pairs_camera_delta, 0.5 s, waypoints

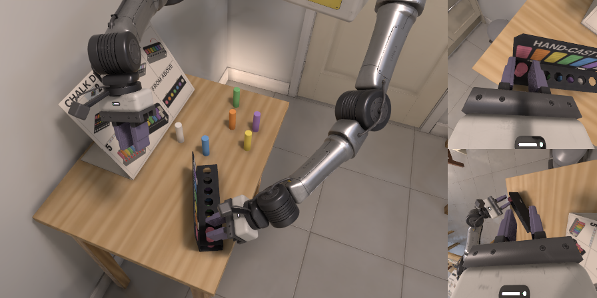R -180 -14 680, 10 92 37, -91 -6 40, 26. L -23 192 818, -83 38 41, -7 -80 60, 27. Base. Camera 867, 0 -60 -80

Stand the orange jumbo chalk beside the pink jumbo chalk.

R: position x=+1 y=+0 z=+0 | L: position x=+34 y=-166 z=+110 rotation rx=-0.1 ry=+9.5 rz=+12.3 grip=+8 | base forward=+0 left=+0 turn_left=+0.0
